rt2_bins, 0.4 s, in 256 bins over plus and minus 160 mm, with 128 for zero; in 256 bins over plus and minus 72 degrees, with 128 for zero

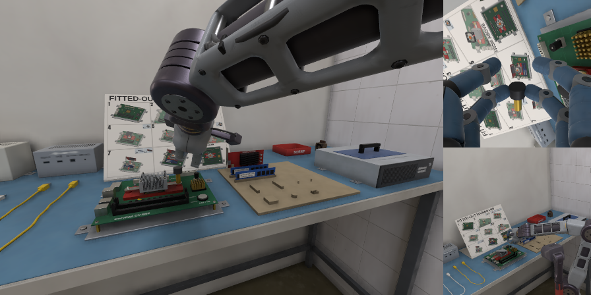R 731 87 123, 86 -14 -49, -40 39 -83, 34, tips 19 -25 147, 18 25 146, -18 16 146, -18 -16 146. Base. Head -19 12. Camera 305 160 214, 92 -32 -22, -32 -95 0

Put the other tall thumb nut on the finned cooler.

0 125 159 134 80 126 159 186 128 128 128 128 128 128 128 128 128 128 128 128 128 128 128 128 128
